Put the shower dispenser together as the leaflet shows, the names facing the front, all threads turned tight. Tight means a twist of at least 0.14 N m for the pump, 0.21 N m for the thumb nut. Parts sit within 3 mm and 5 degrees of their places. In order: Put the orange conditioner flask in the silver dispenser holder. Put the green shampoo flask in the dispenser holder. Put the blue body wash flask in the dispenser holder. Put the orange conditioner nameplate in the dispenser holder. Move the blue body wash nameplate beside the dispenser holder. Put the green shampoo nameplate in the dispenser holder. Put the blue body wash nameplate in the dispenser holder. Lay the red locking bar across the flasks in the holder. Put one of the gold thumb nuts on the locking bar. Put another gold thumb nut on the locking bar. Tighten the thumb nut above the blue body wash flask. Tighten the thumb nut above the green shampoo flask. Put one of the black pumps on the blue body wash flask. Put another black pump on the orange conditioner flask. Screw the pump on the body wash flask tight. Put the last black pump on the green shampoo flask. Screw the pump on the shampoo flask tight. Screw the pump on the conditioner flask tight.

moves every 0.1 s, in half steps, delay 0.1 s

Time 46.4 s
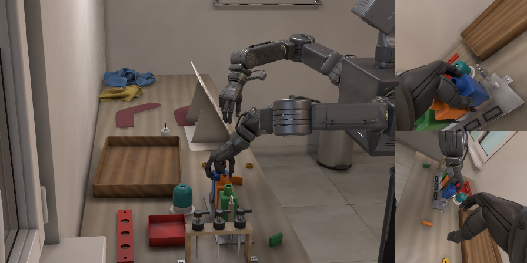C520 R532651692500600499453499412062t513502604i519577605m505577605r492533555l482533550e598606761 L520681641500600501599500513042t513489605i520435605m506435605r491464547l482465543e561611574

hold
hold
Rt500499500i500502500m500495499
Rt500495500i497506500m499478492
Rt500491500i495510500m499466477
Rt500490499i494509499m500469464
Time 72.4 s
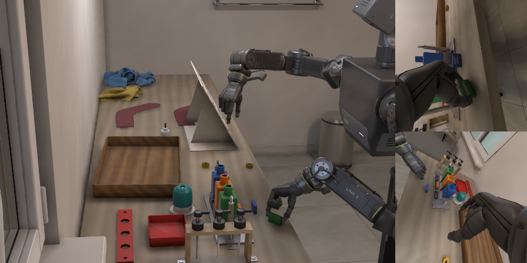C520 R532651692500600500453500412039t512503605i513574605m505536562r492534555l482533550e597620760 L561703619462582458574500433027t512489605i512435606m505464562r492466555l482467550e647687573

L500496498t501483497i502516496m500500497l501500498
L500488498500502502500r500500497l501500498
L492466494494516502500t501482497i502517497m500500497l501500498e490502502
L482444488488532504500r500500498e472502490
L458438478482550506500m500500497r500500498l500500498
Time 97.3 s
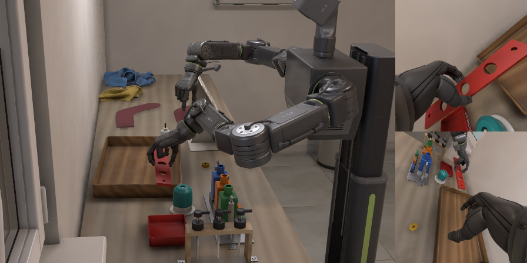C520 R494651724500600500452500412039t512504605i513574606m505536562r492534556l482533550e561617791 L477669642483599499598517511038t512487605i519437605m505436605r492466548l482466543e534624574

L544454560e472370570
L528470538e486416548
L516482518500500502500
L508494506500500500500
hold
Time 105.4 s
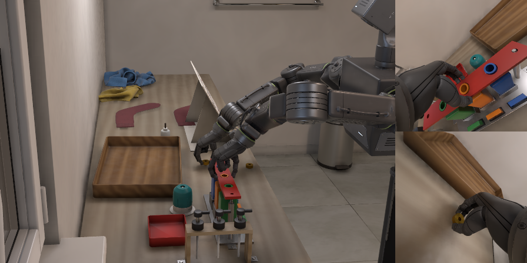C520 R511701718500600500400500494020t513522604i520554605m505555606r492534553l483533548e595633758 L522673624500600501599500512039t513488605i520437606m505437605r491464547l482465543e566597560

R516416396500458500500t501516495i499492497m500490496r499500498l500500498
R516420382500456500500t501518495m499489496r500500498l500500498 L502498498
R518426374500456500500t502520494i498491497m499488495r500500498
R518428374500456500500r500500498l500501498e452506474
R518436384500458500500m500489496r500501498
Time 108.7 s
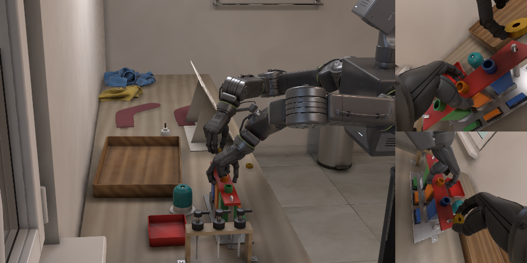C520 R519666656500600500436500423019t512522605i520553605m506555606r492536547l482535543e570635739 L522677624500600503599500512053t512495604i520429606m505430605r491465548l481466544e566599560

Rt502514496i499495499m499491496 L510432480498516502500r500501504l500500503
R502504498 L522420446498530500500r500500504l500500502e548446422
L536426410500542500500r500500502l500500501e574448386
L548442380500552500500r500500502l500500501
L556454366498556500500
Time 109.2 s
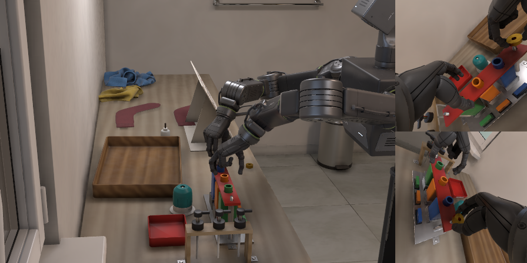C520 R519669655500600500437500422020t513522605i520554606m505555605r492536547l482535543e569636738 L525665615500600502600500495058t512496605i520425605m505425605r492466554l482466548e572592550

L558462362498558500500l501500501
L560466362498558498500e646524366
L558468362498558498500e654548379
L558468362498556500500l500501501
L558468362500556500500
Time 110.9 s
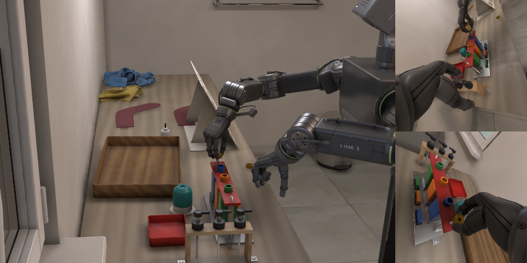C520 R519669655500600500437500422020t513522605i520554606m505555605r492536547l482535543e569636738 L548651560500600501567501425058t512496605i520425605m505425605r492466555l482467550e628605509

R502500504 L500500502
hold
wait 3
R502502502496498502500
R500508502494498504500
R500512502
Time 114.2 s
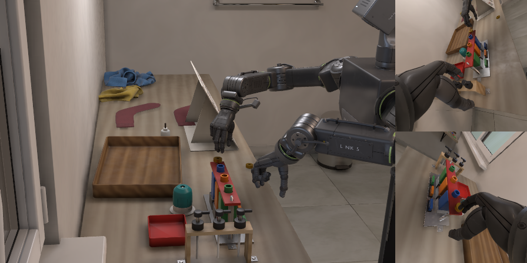C520 R526668669499600498457497410050t513508605i520571605m505570605r492534554l482533548e581631750 L548651560500600501567501425058t512496605i520425605m505425605r492466555l482467550e628605509

R568544630502446498500l500500501
R568544630502446498500
R568546630502446500500
R568550630502446500500l501500501
R564560624502448500500
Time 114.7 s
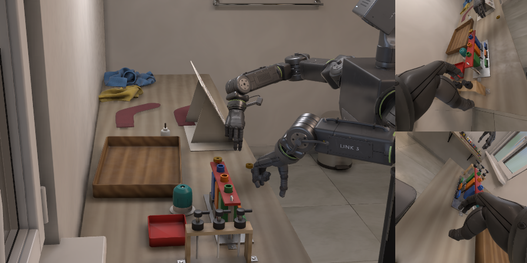C520 R539676695500600498491498400050t513508604i520571605m505570605r492534555l482533549e598623761 L548651561500600501567501425058t512496605i520425605m505425605r492466555l482467550e628605509

R560570614502450498500
R550580594502454498500
R538584570502458498500
R526580546502466500500
R516570524502474500500
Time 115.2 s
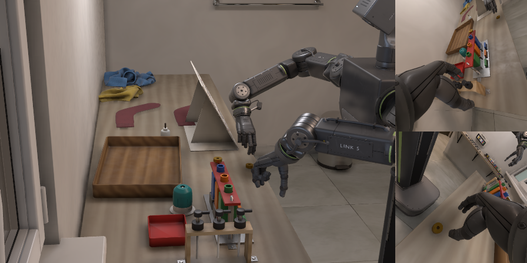C520 R549690716500600499525499403050t513508604i520571605m505570605r492534555l482533550e604620763 L548651561500600501567500425058t512496605i520425605m505425605r492466555l482467550e628605509

R510550512502484500500
R506530504
hold
hold
hold
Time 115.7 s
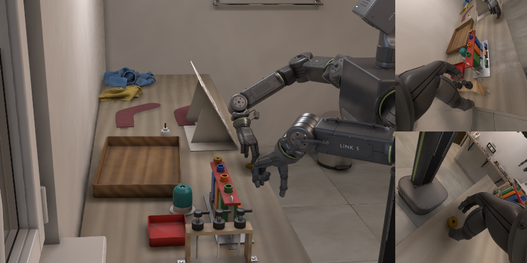C520 R551700719500600500536500407050t513508604i520571605m505570605r492534555l482533550e602625762 L548651561500600501567500425058t512496605i520425605m505425605r492466555l482467550e628605509

hold
hold
hold
R500498498
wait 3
R502516500500508500500t500503500i500497500m500497500
R502530502500516500500t500505500i500495500m500495500
R502536502500518500500t500505500i500495500m500495500
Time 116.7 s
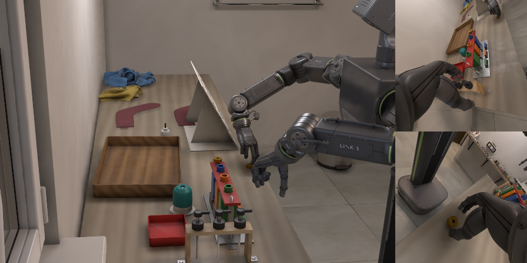C520 R551701719500600500534500406047t513509604i520569605m505569605r492534555l482533550e602625762 L548651561500600501567500425058t512496605i520425605m505425605r492466555l482467550e628605509

R502530502t500505500i500495500m500495500
R502518500t500504500i500495500m500495500
Rt500504500i500495500m500495500
Rt500504500i500495500m500495500
Rt500504500i500495500m500495500
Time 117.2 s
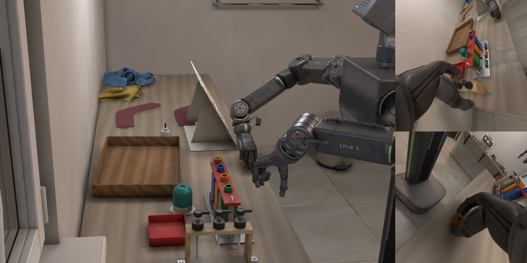C520 R551706719500600500528500404032t513516604i520561605m505561605r492534555l482533550e602626762 L548651561500600501567500425058t512496605i520425605m505425605r492466555l482467550e628605509

Rt500504500i500495500m500495500
Rt500504500i500495500m500495500
Rt500504500i500495500m500495500
Rt499500500i500499500m500499500
R502496500t500508498i500497499m500497498r500500499l500500499
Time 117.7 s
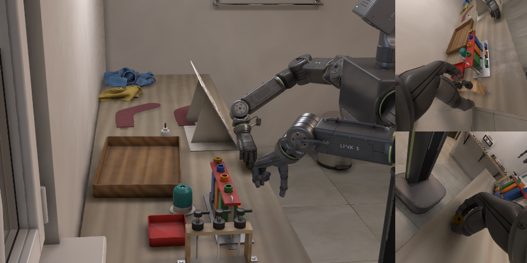C520 R551706719500600500528500404022t513519605i520554606m505555606r492534555l482533550e602626762 L548651561500600501567500425058t512496605i520425605m505425605r492466555l482467550e628605509

R502488500t501516496i499494498m500494497r500500497l500500498
R500460494500506500500t502521494i499491497m500491496
R498432484500516502500t502519494l500500498
R492410458500526502500t502519494i498490497m499490496r500500498l500500498
R488404428500536500500r500500498
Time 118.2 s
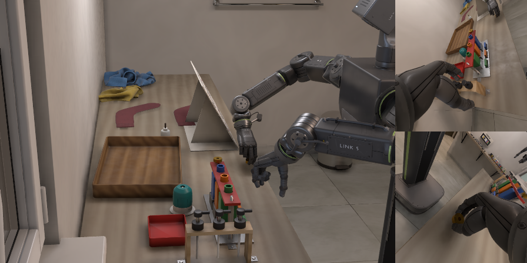C520 R550699718500600500523500403019t513522604i520554605m505555605r492534553l482533548e603624763 L548651561500600501567500425058t512496605i520425605m505425605r492466555l482467550e628605509

R484414400498540500500r500500498l501500498
R478428378498544500500
R476446368498544500500i499490497r500500498l500501498
R474456360498544500500e452536480
R474462358498544500500t501519494r500500498l500500498e436542470
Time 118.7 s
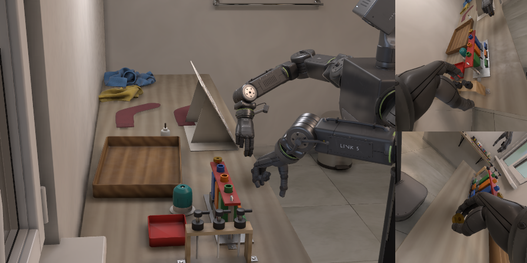C520 R546684697500600501495501400019t513522604i520554605m504554605r492534550l482534545e603621763 L548651561500600501567500425058t512496605i520425605m505425605r492466555l482467550e628605509

R474464356498546500500e426550460
R474466354498546502500e418556450
R474466354498546502500r499501499l500501499
R474466354498546502500
R474466356498546502500
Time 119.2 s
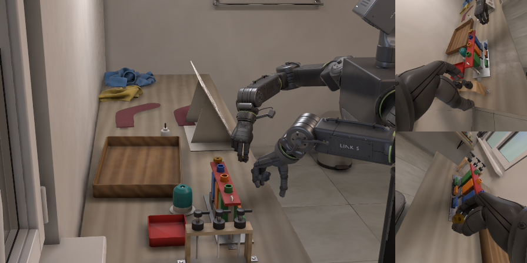C520 R541678669501600501465501406019t513522604i520554605m504554605r492534548l482534543e589631755 L548651561500600500567500425058t512496605i520425605m505425605r492466555l482467550e628605509

R474466356498546502500
R472466356500546502500r500501499
R474466356500546502500e394518366
R474466354500546502500e394484360
R474466354500544502500e398450358
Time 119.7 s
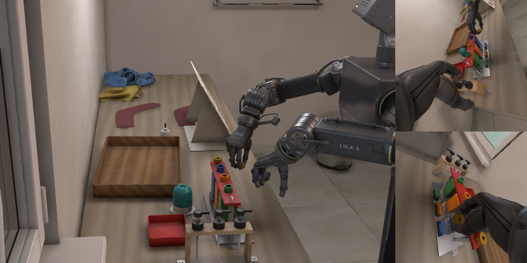C520 R535671640501600500438501422019t513522604i520554605m504554605r491536547l482535543e569642733 L548651560500600500567500425058t512496605i520425605m505425605r492466555l482467550e628605509

R474468356500544502500e408428352
R474468358500544502500e423416346
R474470362500544502500e439404342
R476472368500542502500e457398344
R478478380502540502500e474398352
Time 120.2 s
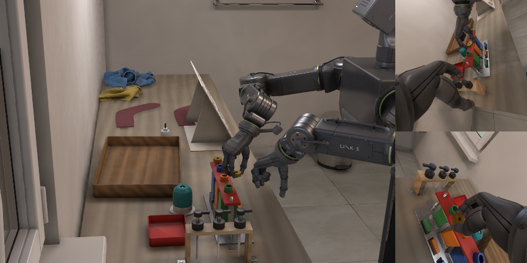C520 R530665611501600500418501443019t513522604i520554605m504554605r491536547l482535543e551629704 L548651560500600501567500425058t512496605i520425605m505425605r492466555l482467550e628605509

R480494400500534502500e490422370 Le498498500
R484512422500530504500e502450390
R488528450500522504500e506468422
R494536474500514502500e504476450
R498528492e502482474
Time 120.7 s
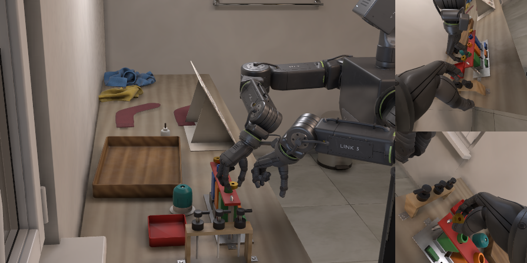C520 R526666594500600500407500462019t513522604i520554605m504554605r491536547l482535543e548614680 L548651560500600501567501425058t512496605i520425605m505425605r492466555l482467550e628605509

Re502492488
hold
hold
hold
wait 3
R502498504
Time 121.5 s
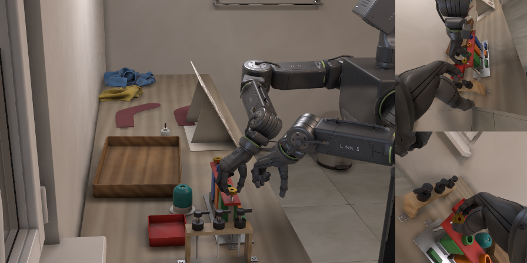C520 R526669593500600500407500464019t513522604i520554605m504554605r491536547l482535543e548612677 L548651560500600501567501425058t512496605i520425605m505425605r492466555l482467550e628605509

hold
hold
R502498504
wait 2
R502500502496500500500
R502504502494500498500
R502508502t500519494m501490497r500501500
R502512502
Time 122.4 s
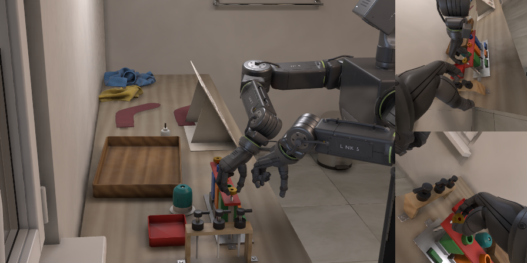C520 R526669593500600499407500464019t513522604i520554605m504554605r491536547l482535543e548613678 L548651560500600501567501425058t512496605i520425605m505425605r492466555l482467550e628605509

R502512502
R502512502
R502512502
R502510502
hold
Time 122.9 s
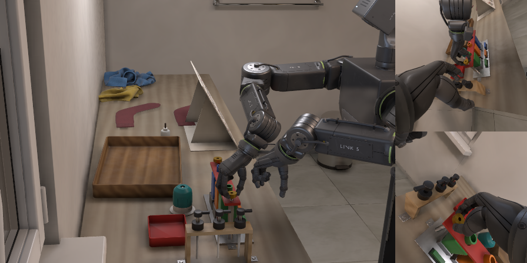C520 R526672593501600498407500464019t511522604i520554605m506555606r492536547l482535543e548615678 L548651560500600501567501425058t512496605i520425605m505425605r492466555l482467550e628605509

R502504504t503518494m499489495
R502502504
hold
hold
R502502504500502500500t502510498i499495499m499495499
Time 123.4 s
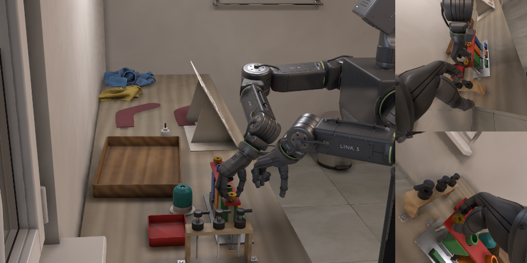C520 R526673593501600498407500464019t512522604i520553605m506555605r492536547l482535543e548615678 L548651560500600501567501425058t512496605i520425605m505425605r492466555l482467550e628605509

Rt499500500i500500501m500500501
Rt500499500i500501500m500501500
R502502504500500500500t500499500i500501500m500501500
Rt500498500i500502499m500502499
R502492504t500498500i500502500m500503500
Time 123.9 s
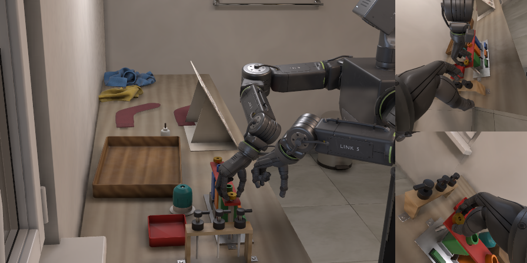C520 R526673593501600498407500465023t512520604i520556606m506557606r492536547l482535543e548615678 L548651560500600501567501425058t512496605i520425605m505425605r492466555l482467550e628605509

R502464510500496500500t500492500i500510500m500508500r500499503l500500502
R500432522500492500500i500510500m500509500l500499503
R494428560500484500500r500498506l500498505e494456568
R488442600502478500500r500500503l500499502e498460610
R484466632502474500500r500500503l500500501e504472642 Le496496502
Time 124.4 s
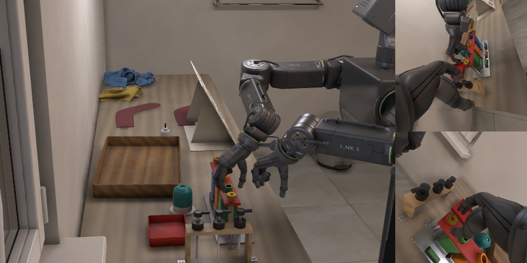C520 R526666596501600498408500461041t512513604i520566606m506566606r492535551l482534546e548611683 L548651560500600501567501425058t512496605i520425605m505425605r492466555l482467550e628605509

R482482648502472500500r500500502l500500501e515488654
R482490652500472500500e529488660
R481496654502470500500r500500501
R483498654502470500500r500500501l501500501
R484498652502470500500l501500501
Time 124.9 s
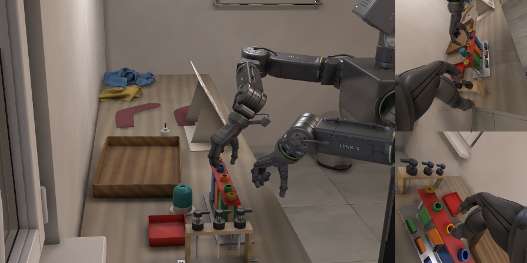C520 R522662624500600499417499444043t512512604i520567605m506567606r492535554l481533548e551607712 L548651560500600501567501425058t512496605i520425605m505425605r492466555l482467550e628605509

R483512650502470500500l500500501
R484528638502472502500r500499501l500500501e568514608
R488554602500478500500l500500501e550520572
R494572560500486500500
R498560526
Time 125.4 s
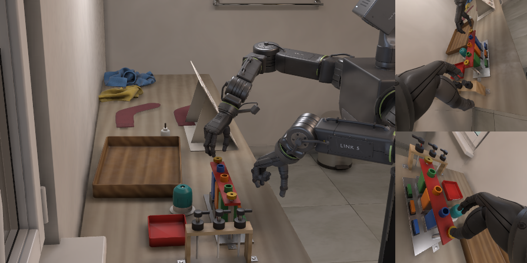C520 R518665652500600500430500429043t512512604i520567605m506567606r492534555l482533549e564609737 L548651561500600501567501425058t512496605i520425605m505425605r492466555l482467550e628605509

R500536508
hold
hold
R504500502
hold
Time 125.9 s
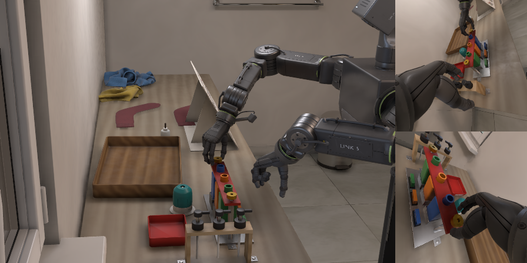C520 R518673655500600500432500427043t512512604i520567605m506567606r492534556l482533550e565612738 L548651560500600501567501425058t512496605i520425605m505425605r492466555l482467550e628605509

R504500490t501504500i499498500m499498500 L490504516498490500500t500495500i500506500m500505500
R504500470t501508499i499496499m499496499r500500498l500500499 L472512542498474500500t500491500
R498500454t500501500i500499500m500499500r499500500l500500501 L452520572498456500500t500496500i500505500m501505500
R484498452t500498500r500500501 L438526594500442500500t500496500i500505500m501505500
R468498462r500500501 L428530610500434502500t500499500i500501500m500501500
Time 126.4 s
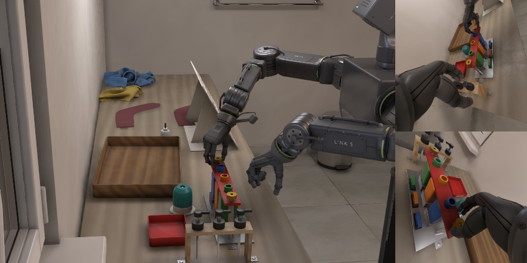C520 R518673651500600500432500427040t512512604i520564605m505564605r492534555l482533549e563613736 L544653565501600499575499433047t512490605i520431605m505430605r492466555l482467550e623602510

R454498480500500502500t500505500 L424534616502430502500t501492499i499504500m500504499r500500499l500500499
R452498504t498508500 L426542616502428504500t500501500i500501500m500501500r500500501l501500500
R458498530t494509500 L430556612502428504500t500493499i500505500m500505499r500500499
R478500548t493505500e512492522 L444568592502438504500t500501500i501500500m500500501r500500501
R506500556t491500500 L464580562502456504500t500501500i500499500m500499500
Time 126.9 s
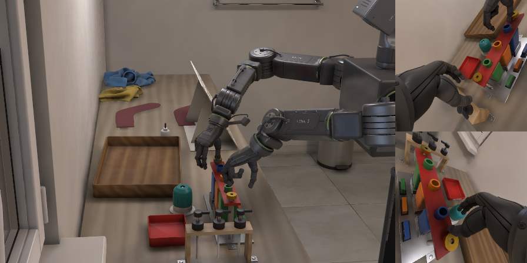C520 R511673647500600500431500427037t519516604i520565605m505565605r492534556l482533550e559613731 L530661585502600499597498475038t513486604i520435605m505435605r492466555l482467550e596594523

R532500542t493496500 L476570524500474504500e448534536
R550498520t495494500 L476546490e476524516
R552498492t500496500 L466520476e490510506
R540500468t503497500 L454508478e486502514
R518500456t505498501 L450502498t500496500e478502522
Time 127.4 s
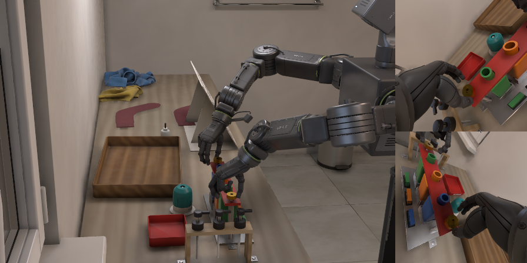C520 R515673654499600500431499427039t508514604i520565605m505565605r492534556l482533550e564612737 L523672591501600500600499494044t513491604i520434605m505434605r492466556l483467550e584599531

R494500452t505501500 L456500522t501492500e470502532
R472500464t505505500 L474500540t503491500e466502538
R456500482t503508500 L498500552t506491500
R452498506t500510500 L522500546t508495500
R458498530t496509500 L544500530t507500501
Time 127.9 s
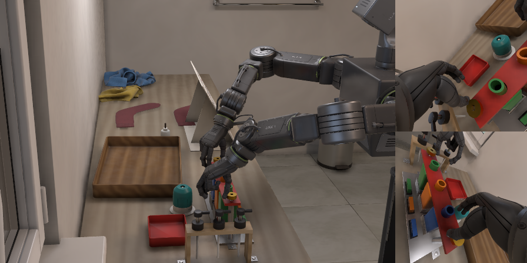C520 R515673647500600500432500427045t518508605i520565605m505565605r492534556l482533550e560612731 L515673594500600500600500494036t509483604i520434605m505434605r492466556l483467550e579599536

R478498546t492506500 L548498504t504503501
R506500552t491500500 L544498480t502505501
R532500540t492495500 L526498462t499505500
R550500520t495492500 L506500452t497506500
R550498492t498491500 L484500456500500500500t495507500
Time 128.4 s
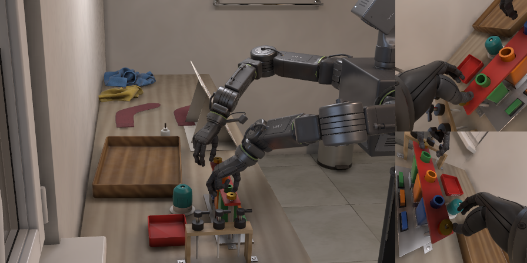C520 R511673654500600500431500427031t512522604i520565605m505565605r492534556l482533550e562612735 L522673595500600500600500494036t521482604i520434605m505434605r492466556l483467550e582600533

R538498468t500494500 L464500468e500496500
R516500452t501496500 L454502490t491497500e480496522
R492500450t503499501 L454500514t491490500
R470500462 L466500536t491483500
R454500484t503507500 L490500552t499481499
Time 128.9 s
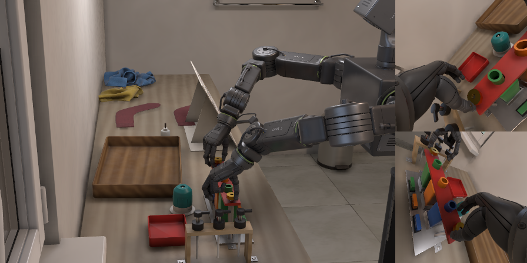C520 R518673649499600500432500427047t510506604i520565605m505565605r492534556l482533550e562613734 L518673591500600500600500495054t509500604i520434605m505434605r492466556l483467550e582600533

R452500510t500510500 L518498550t505484500
R460500534t496510500 L542498534t506491500
R480500548t494506500 L550498508t508499501
R508500554t492500500e522492534 L546500482t506505501
R532500542t492497500 L530500462t505512502e528498470
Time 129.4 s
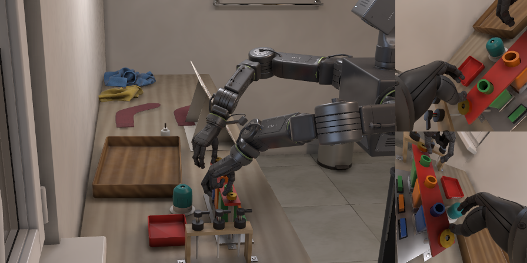C520 R509673649500600500431500427034t517519604i520565605m505565605r492534556l482533550e560613732 L519673597500600500600500494025t509472602i520434605m505434605r492466556l483467550e579600536

R550500520t494494500 L510502450t501517503
R550498490t498494500 L488502454t495522504
R542498466t502496500 L470504464t492525504
R520498450 L460504482t487528504
R496498448t504500501 L462506506t481527503
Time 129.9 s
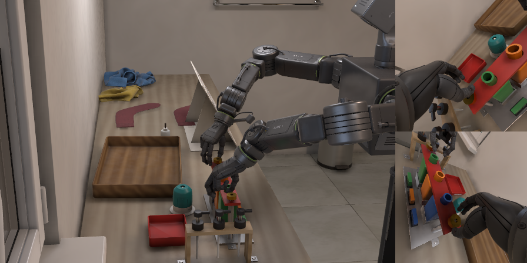C520 R517673654499600500431499427040t509513604i520565605m505565605r492534556l482533550e563612737 L520672593500600500600500495028t531474601i520434605m505434605r492466556l483467550e583599532

R474498458 L480506526t478525501
R456498478t503508500 L502506540t480522499
R452498504t500512500 L524506536t482518497e484500520
R458498528t496512499 L544506524t482516496e500498500
R478498546t494507499 L554506500e514498484
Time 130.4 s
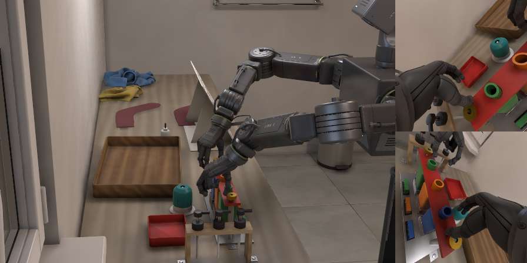C520 R514674646500600500432500427045t520508605i520565605m505565605r492534556l482533550e559613730 L515673596500600500600500495041t514488605i520434605m505434605r492466556l483467550e579600537

R508498552t492501500 L550506474
R534498538t492496500 L536502462t487514497
R548500516t493493501 L520500470t499497500
R546500502t497490501 Lt510487503
R532500498t501490501 L504498498t512485503
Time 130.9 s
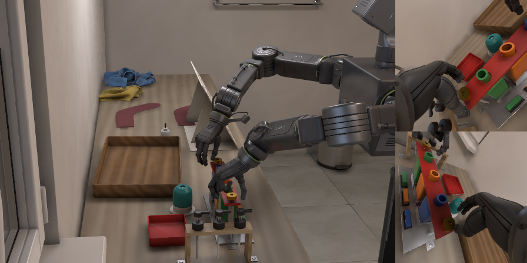C520 R513673654499600500432499427031t508522603i520565605m505565605r492534556l482533550e563613736 L523674594500600500600500495056t500503602i520434605m505434605r492466556l483467550e583600532

R518500496t504493501 Lt509489501
Rt506496501
Rt505500501 Lt502496500
Rt503502500 Lt501496500
hold
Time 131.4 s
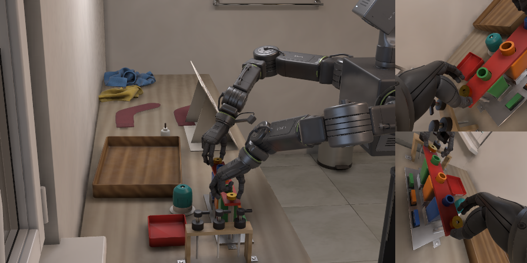C520 R517673654499600500432500427042t511511605i520565605m505565605r492534556l482533550e564613737 L524674593500600500600500495043t512489604i520434605m505434605r492466556l483467550e583600532

Lt501496500
Rt501502500 Lt501495500
R502500498
Rt501502500 Lt501495500
Lt501494500
Rt501503500
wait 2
R506500482 L490498486t500494499
R508500466t501503499 L478498474t500493499
R498500454t502504499 L464498474
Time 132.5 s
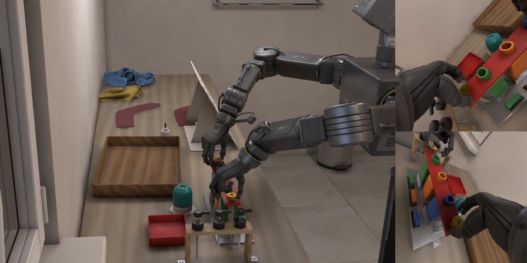C520 R517674653500600500432500427041t512512605i520565605m505565605r492534556l482533550e564613737 L524673593500600500600500494042t513489605i520434605m505434605r492466556l483467550e583600532

R482500454e470494458 L454498484t499490499
R462500470t502508500e474492462 L454500506t500486499
R450500492t500509500e482494472 L462500530t503486499
R454500522t498506500 L486498546t505490499
R470498542t496503500 L510496550t502501500
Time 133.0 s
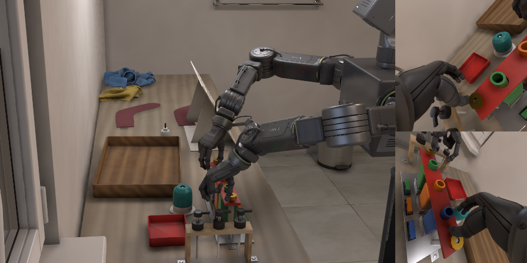C520 R513674646500600500432500427038t517515604i520565605m505565605r492534556l482533550e559613730 L516674591500600500600500494035t511482604i520434605m505434605r492466556l483467550e581600534

R498496550t497498500 L534496534t500506501e492496510
R524496546t498495500 L548498514t499507501e504496496
R542498526t499494500 L546500488t500505501e518496480
R550500504t500495501 L538502468e528500468
R546500478t502495501 L516502454t497507500e526500472
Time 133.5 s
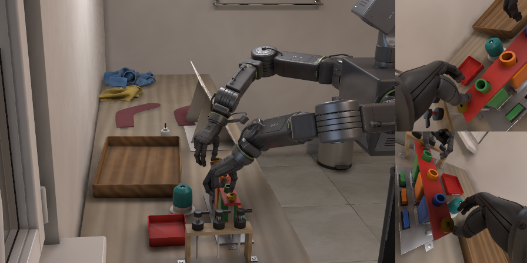C520 R512674654499600500432499427037t511516604i520565605m505565605r492534556l482533550e563612736 L520673598500600500600500495035t515482604i520434605m505434605r492466556l483467550e580599536

R532498460 L494500450t495507500
R508498450t503500500 L472500460t492504500
R484500452t503502500 L456500478t491498500
R462502470t502504500 L454502504t492492500
R452500494 L462500528t496489500
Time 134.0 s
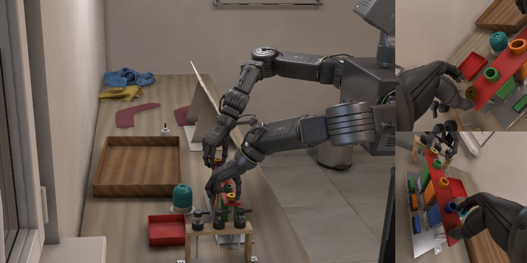C520 R517674648500600500432500427045t514508605i520565605m505565605r492534556l482533550e561613733 L520673590500600500600500495050t512497604i520434605m505434605r492466556l483467550e583599532

R456500522t498505499 L486500544t501489500
R468498542t495503499 L510498550t504493500
R496500552t493500499 L534498538
R522500550t493497500 L548498518t506501500
R544500532t495495500 L548500492t506505501e518496480
